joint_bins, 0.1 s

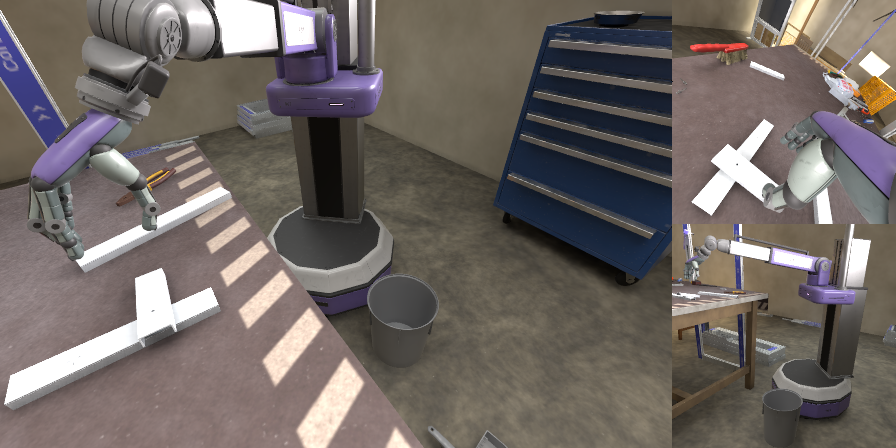R joints -3 97 215 -22 -65 52, 855 0 921, 11 11 -99, 75 -66 1, 61, tips 15 9 122, 21 85 123, 4 86 123, -12 86 120, -28 87 105. Torso joints 535. Camera 1075 328 1136, -77 -20 -60, -21 98 -5

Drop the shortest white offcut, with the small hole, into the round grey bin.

127 124 129 127 131 130 150 128 128 128 128 128 128 128 128 128 128 129 128 128 128 128 128
